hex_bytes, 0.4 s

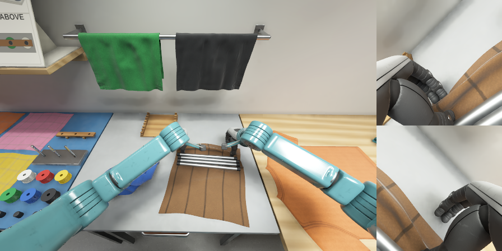R 183 515 384, 0 100 0, 0 0 100, 58, tips 15 10 125, 21 83 125, 4 83 126. L -22 516 382, 1 100 1, -1 1 -100, 21, tips 16 -31 123, 21 -65 124, 4 -69 124. Base. Head 0 45. Camera 1290, 0 71 71, 100 0 0

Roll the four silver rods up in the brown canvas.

80080080080080080068C80080080080080080080080080080A8317FC800800800AA67F28448107FF7C18168007EB804800800800800800
